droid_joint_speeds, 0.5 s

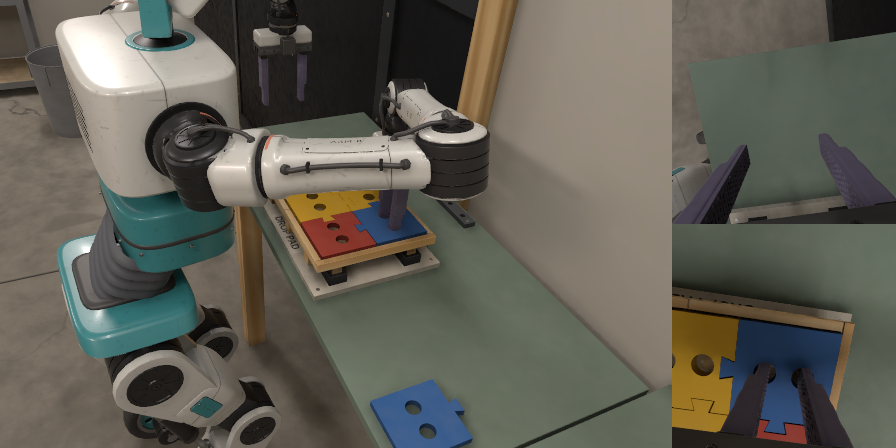R joints 103 40 -106 109 -83 79 -106, 428 -159 67, 0 0 -100, -11 -99 0, 33. L joints 118 63 -114 110 -78 88 -52, 422 314 131, 0 0 -100, 99 -11 0, 80. Torso joints 318. Base. Camera -125 -842 707, 42 68 -60, 87 -50 5

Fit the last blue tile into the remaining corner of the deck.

[0.10, 0.06, 0.07, 0.04, 0.10, 0.11, 0.09, 0.74, 0.00, 0.00, 0.00, 0.00, 0.00, 0.00, 0.00, 0.37, 0.000, 0.000, 0.000, 0.000]
